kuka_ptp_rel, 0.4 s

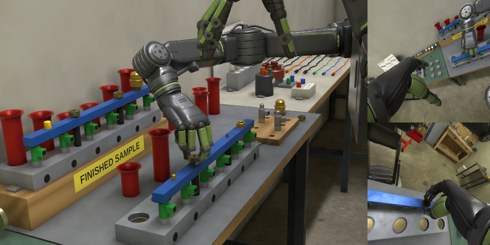R joints 88 -11 -85 48 122 -91 -86, 424 148 131, 0 -1 -100, -83 56 0, 21, tips 14 27 125, 24 63 125, 6 62 126, -10 40 66, -21 39 59. L joints 122 85 -57 118 104 -115 36, 281 384 395, 0 0 -100, -100 0 0, 96, tips 15 12 123, 21 -106 124, 4 -106 125, -13 -107 122, -28 -104 102. Torso joints 415. Base. Camera 197 1100 519, 24 -92 -30, -97 -24 -4

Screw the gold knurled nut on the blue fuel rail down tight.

R: PTP_REL {A1 2.44, A2 14.61, A3 -5.15, A4 28.99, A5 -13.22, A6 30.43, A7 51.74}
R: GRIP(2.8)
R: SET_thumb({thumb_x 3.2, thumb_y 19.3, thumb_z -6.6})
R: SET_index({index_x -1.7, index_y -7.7, index_z -2.5})
R: SET_middle({middle_x -0.2, middle_y -10.3, middle_z -4.9})
R: SET_ring({ring_x 0.1, ring_y 0.0, ring_z -4.7})
R: SET_little({little_x 0.3, little_y -0.1, little_z -3.1})
L: PTP_REL {A1 -0.07, A2 0.44, A3 -0.01, A4 -0.04, A5 0.01, A6 0.14, A7 -0.41}
